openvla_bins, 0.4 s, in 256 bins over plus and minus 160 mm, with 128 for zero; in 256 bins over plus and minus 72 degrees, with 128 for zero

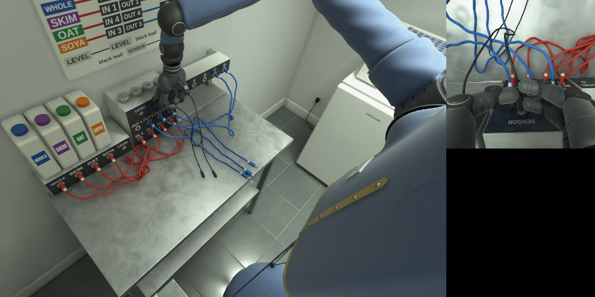R -205 -174 1033, -15 58 80, -75 45 -47, 2, tips 0 -14 158, 15 6 160, -15 14 161. Base. Camera 898, 10 -63 -77

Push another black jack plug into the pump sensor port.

123 132 138 129 128 128 0 128 128 128 128 128 128 128 128 128 128 128 128
